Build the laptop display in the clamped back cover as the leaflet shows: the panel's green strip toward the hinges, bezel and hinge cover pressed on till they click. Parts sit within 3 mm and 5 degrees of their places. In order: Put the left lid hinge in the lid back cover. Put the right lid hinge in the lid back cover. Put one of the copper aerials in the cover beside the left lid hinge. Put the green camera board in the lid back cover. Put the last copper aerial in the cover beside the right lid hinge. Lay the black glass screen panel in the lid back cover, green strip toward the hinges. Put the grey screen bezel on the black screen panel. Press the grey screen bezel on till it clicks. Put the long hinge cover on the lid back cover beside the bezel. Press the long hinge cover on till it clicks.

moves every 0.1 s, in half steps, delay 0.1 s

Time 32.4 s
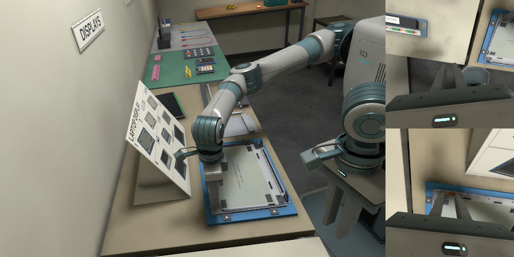C534 R505664388500600500495500600031e543597465 L563624330500600501465499593022e642552297

R503500503500500500506
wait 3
R501498504
R501480504
R503460512500500500523
R507454545
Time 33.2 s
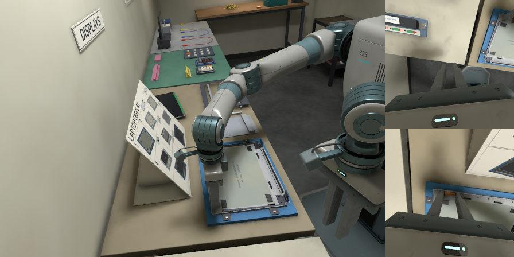C534 R505664388500600500495500600037e543597465 L563624329500600501464499593022e642552297

R515462587500498500500
R518478626e454508639
R521488651e456510660
R523494661500498500500
R525496665
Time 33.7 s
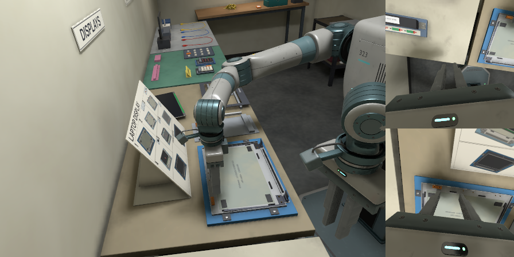C534 R507658403499600500494500600060e536597483 L563624330500600501465499593022e642552297

R527498666501498497500
R527498666501498497500
R526500668e506510661
R526500668501498497500e515504662
R526500668
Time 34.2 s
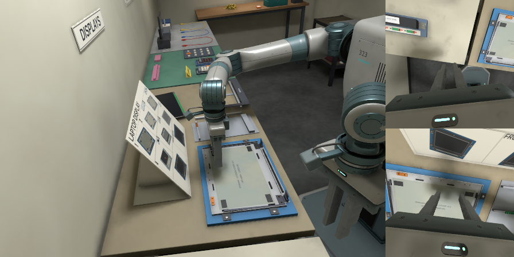C534 R511658433499600500493500600060e534599515 L563624330500600501464499593022e643553297

R525498666501498497500
R525498666
R525498666502498499500
R525498666502496499500
R524498663
